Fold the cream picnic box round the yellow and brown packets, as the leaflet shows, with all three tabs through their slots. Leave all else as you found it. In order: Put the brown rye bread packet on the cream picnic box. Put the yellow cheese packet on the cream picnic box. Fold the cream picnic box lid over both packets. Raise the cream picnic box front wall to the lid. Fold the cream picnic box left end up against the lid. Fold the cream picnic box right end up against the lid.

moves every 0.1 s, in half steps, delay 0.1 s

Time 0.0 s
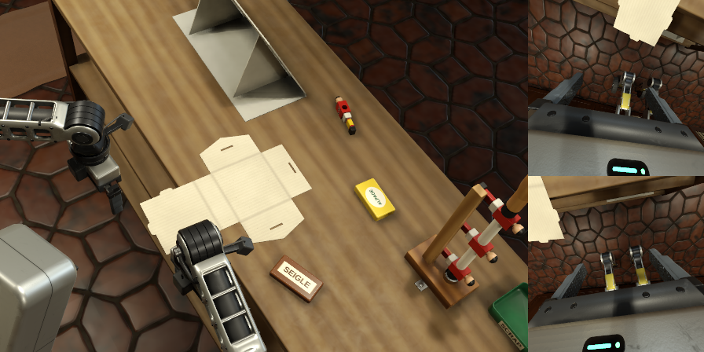C558 R497782356500600500561500421110e523752293 L446776407500600500561500421110e374724403

hold
R500496500 L500496500
R500484500e500484500 L500484500e500484500
R500468500e500468500 L500468500e500466500
R500454500e500456500 L500454500e500456500
R500448500e498452500 L500448500e500454498
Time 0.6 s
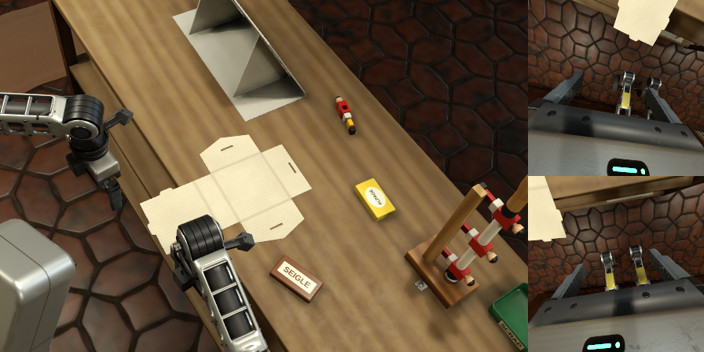C558 R497777356500600500561500421110e523748293 L446771407500600500561500421110e374720403

R500450500e498452500 L500450500e500456498
R500458500e500458500 L500456500e500458500
R500460500e500460500 L500460500e500458500
R500460500e500460500 L500462500e500460500
R500460500e500460500 L500462500e500460500
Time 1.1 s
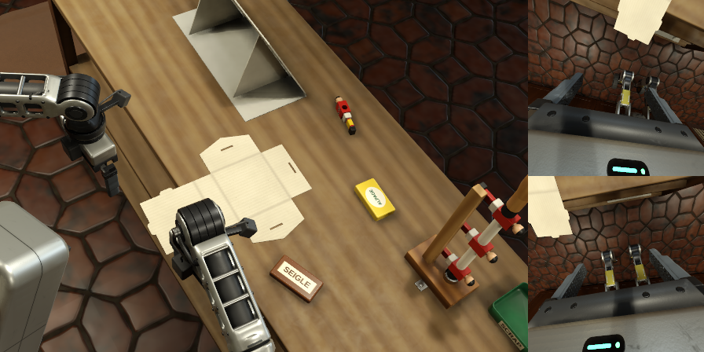C558 R497764356500600500561500421110e523736294 L446758407500600500561500421110e374708402

R500462500e500460500 L500462500e500460500
R500470500e502464500 L500468500e500462502
R500482500e504478499 L500482500e499474504
Re502492500
hold
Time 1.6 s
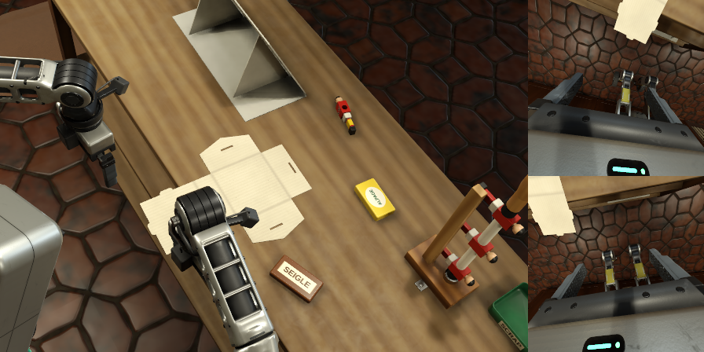C558 R497756356500600500561500421110e523726293 L446750407500600500561500421110e374698403

R500500500
hold
hold
hold
L496498503
L493498506500500498500
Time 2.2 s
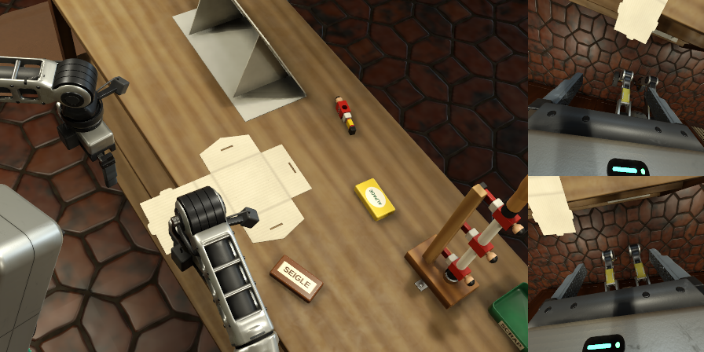C558 R497757356500600500561500421110e523726293 L446751407500600500561500421110e374698403

L488498511499500494500e481504496
L483496516499500494500e474504493
L479496519498500492500e468508494
L476498521498500490500e462512494
L472498522498502488500e458518494
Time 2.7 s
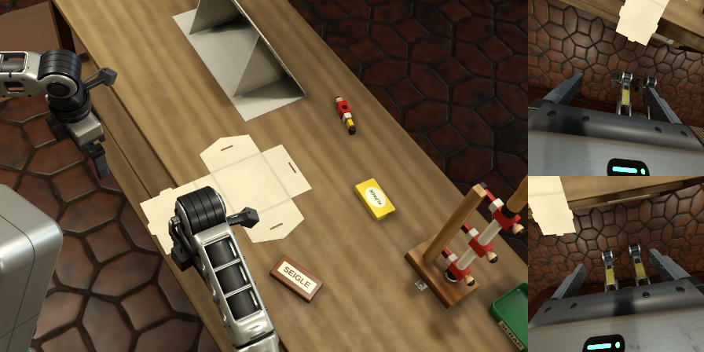C558 R497757356500600500561500421110e523726293 L442750411506600499561495421110e368700402

L472500522498504488500e456522495
L470502523497504486500e454526493
L470506521496506482500e452532494
L473510516494508481500e452538496
L476514513494512481500e457544499
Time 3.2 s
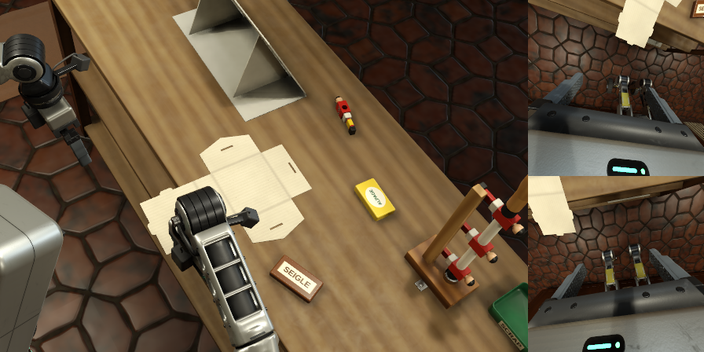C558 R497756356500600500561500421110e523726293 L434751417520598495556484419110e355707401

L482518510494514479500e459550500
L489522506493516477500e464554501
L498524500495520477500e473558506
L507524492495524477500e479560508
L518524486497526474500e488562513
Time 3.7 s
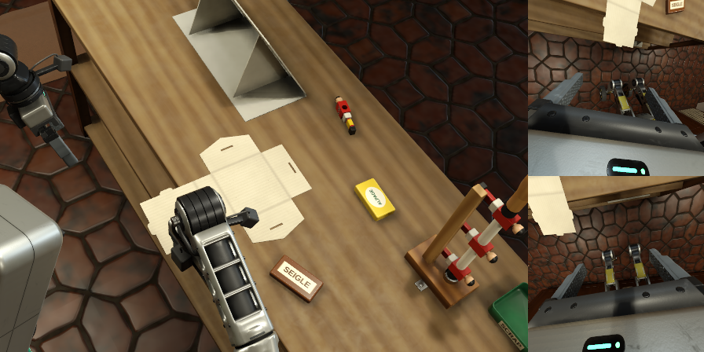C558 R497757356500600500561500421110e523727293 L431756419539591484537469413110e344722401

L527524480499530474500e497560517
L534522475499532474500e506562521
L541518469501534475500e515556523
L546514464503538475500e524548528
L549510459505538476500e530542526
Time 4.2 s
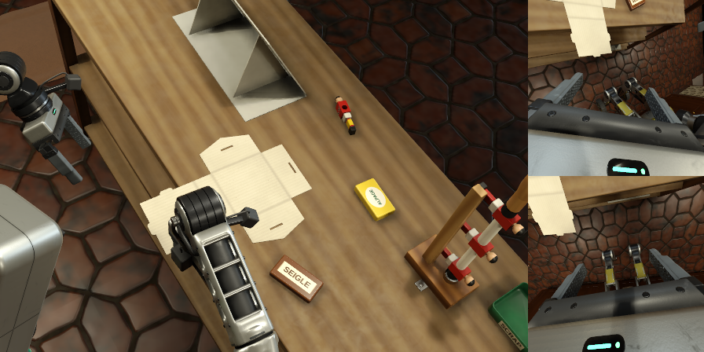C558 R497757356500600500561500421110e523726293 L439762412553579469501463407110e344738406

L550504455507538476500e534536528
Re500500498 L549502451508538478500e538530527
L547500449510538480500e543522528
Re500502500 L545496450512538481500e544510526
L541498451511536483500e542502524
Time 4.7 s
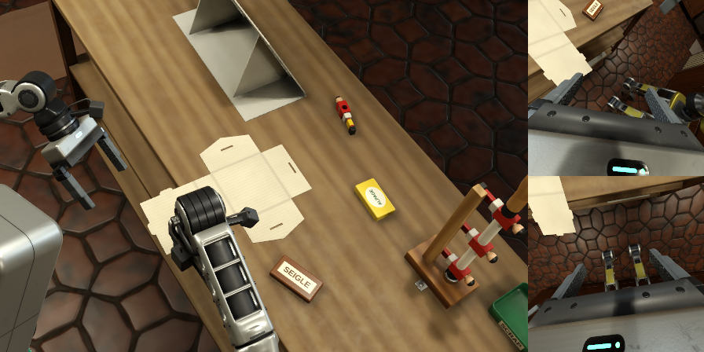C558 R497757356500600500561500421110e523726293 L453763399554571455460475412110e354748413

L535496452511532485500e541500520
L529498455512530487500e536498517
L524498460512528489500e534492515
L521498465512524489500e529490512
Re498500500 L518498468511520492500e526488509
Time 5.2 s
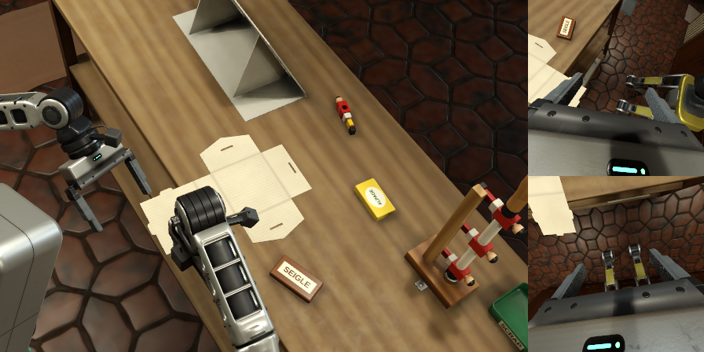C558 R497757356500600500561500421110e523726293 L461762387548570448434490426110e365747418

L513498473509518494500e520488506
L510498480509514494500e515490505
L507500486505510497500
L504500491504506499500
hold
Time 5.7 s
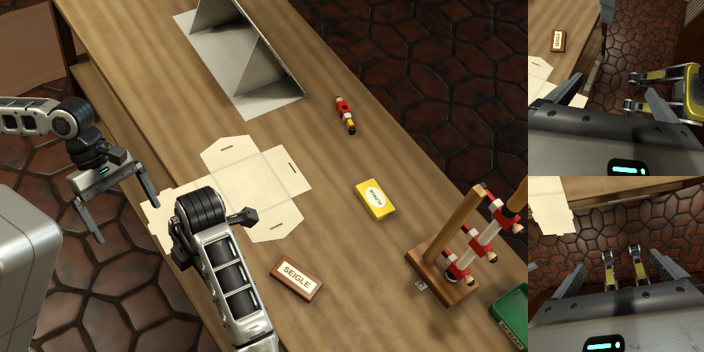C558 R497756356500600500561500421110e523726293 L464762381545572447424499435110e371744420

hold
hold
B500500503
B500500513
B500500528
L498500500 B500500543
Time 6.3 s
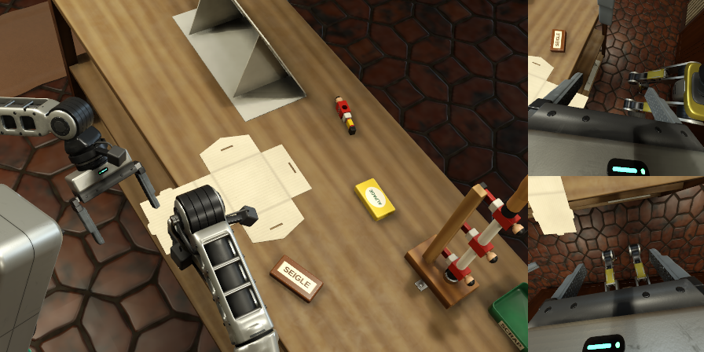C558 R496757357500600500562500422110e523726295 L463762381545572448425500434110e370744420

B500500555
R498500500 L498500500 B500500564
B500500569
B500500570
B500500566
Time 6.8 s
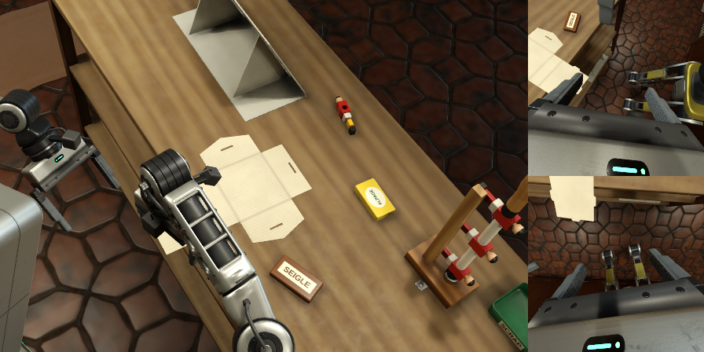C558 R481757373500600500578500437110e521726318 L444762389555572458440500420110e345744407

R500500500 B500500560
B500500550
B500500538
B500500523
R502500500 L502500500 B501500508
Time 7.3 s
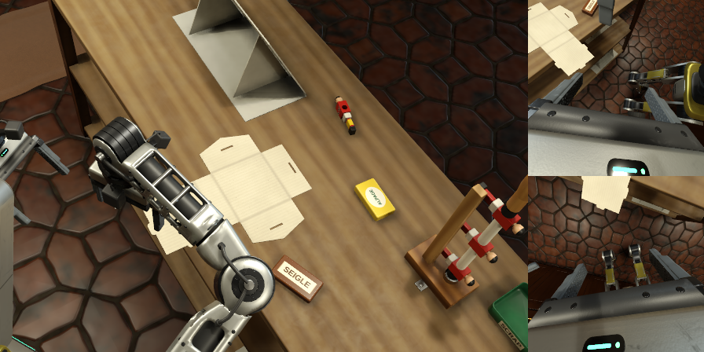C558 R464757385500600500589500454110e514726340 L424762393563572471458500409110e323744390

R504500499 L504500499500502500500 B508500498
B520500494
L501502504500500500500 B533500493
L501502504 B544500491
B553499489
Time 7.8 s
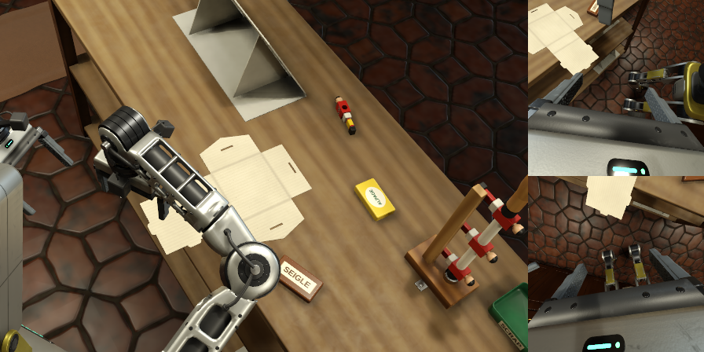C558 R467756392500600500589500455110e518726347 L427762400563572471458500409110e327744397

B559499488
B562499487
B563499487
B561499487
B557500488
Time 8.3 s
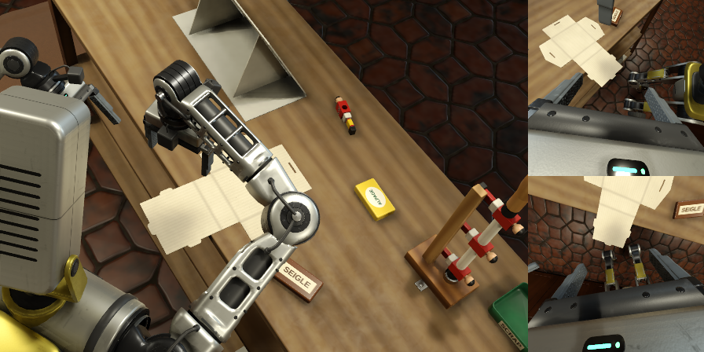C558 R487757418500600500587500450110e535726370 L447762428562572468454500411110e347744429

B550500490
B541500492
B531500493
B519500495
hold
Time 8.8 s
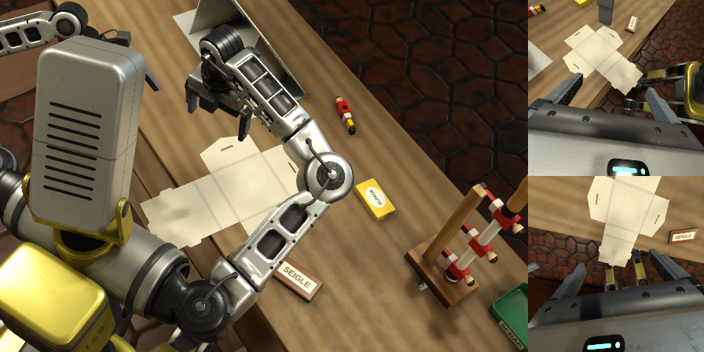C558 R503757438500600500585500447110e549726388 L464762450560572466450500413110e363744455

hold
hold
hold
hold
hold
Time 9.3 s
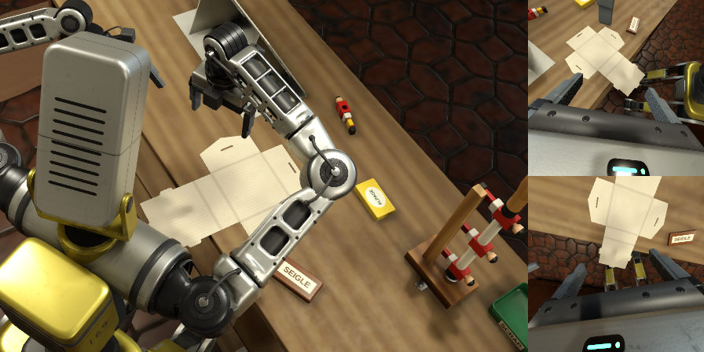C558 R504757439500600500585500447110e550726389 L465762451560572465450500413110e364744456

R504502499500502500500 L504502497
R524514499502516498500e515490483 L525514481
R547526500502530498497e527478464 L547528462500502500496
R559530500502536498500e528474457 L563536450500504500500
R559532498501536496500e525486464 L569540447
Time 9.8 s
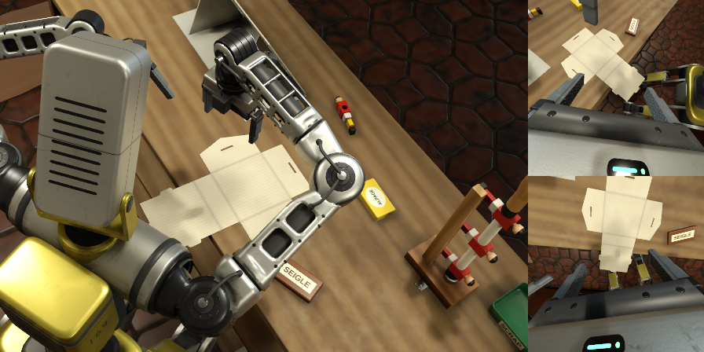C558 R511760439501600501576500435107e553724386 L472766445560572465449500414106e368745459

R559530498503536495500e525504472 L570542444500502500500
R559530500503538495497e525512474 L570542443500504500496
R559532498502538498500e522512477 L572542442
R557532498501536496500 L570542444500502500500
R557532498503536495500 L570542444500502500500
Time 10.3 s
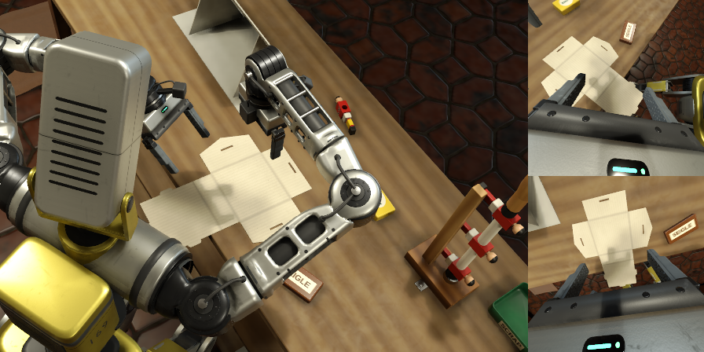C558 R527769439505600501549499413104e560724377 L491777430558572463447500415102e387747467

R557532500503536495497 L572542444500502498496
R559532500503536495500 L572542444500502498500
R559532498501536496500 L570540444500502500500e592510499
R557530498501536496500 L572540444502504500500
R557530498503536495497 L573542446502504500496
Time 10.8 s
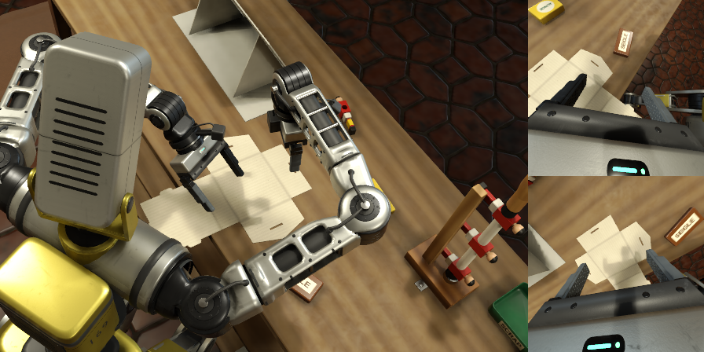C558 R543778438509600500516499401101e564728372 L510789414557572461444500417098e413752469

R557530498503536495500 L571542446
R559532498504536497500 L571542446500502500500
R559532498504536497500 L572542444
R557532498501538496497 L572542444500502500496
R557532498501538496500 L571542446500502498500e576520453
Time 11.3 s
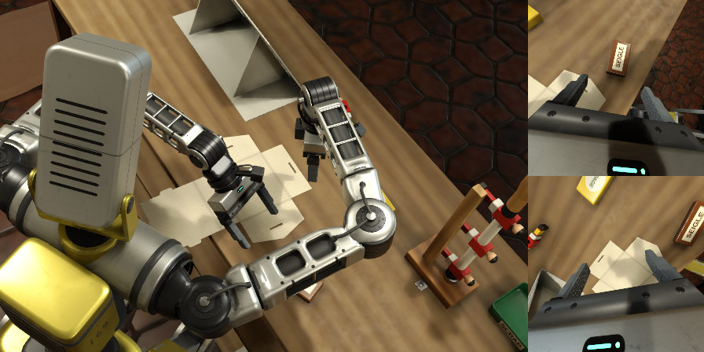C558 R559787438513599499481501402095e568733368 L530800398556572459442500419090e437758462

R557532498503536495500 L571542448500502498500
R557530498503536495500 L565538452500502500500
R556532496501536496497 L557534458
R557530498501536496500 L534520477502500500500
R557530498503536495500 L511506494502500500497
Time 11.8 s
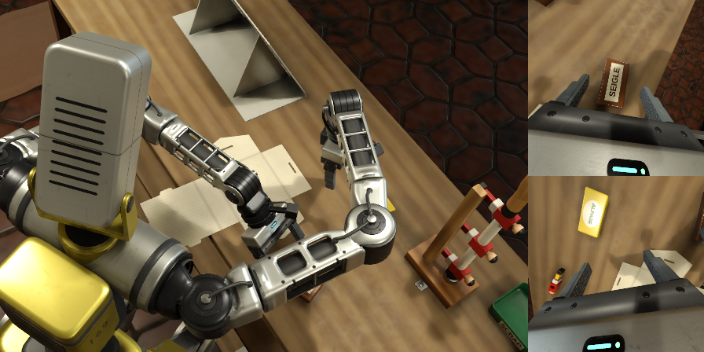C558 R574795437515599495448504415092e569737368 L547810385555572458440499420090e456764449

R557530498503536495500
R557532498503536495500
R557532498503536495500
R557532498501536496496
R557532498501536496500
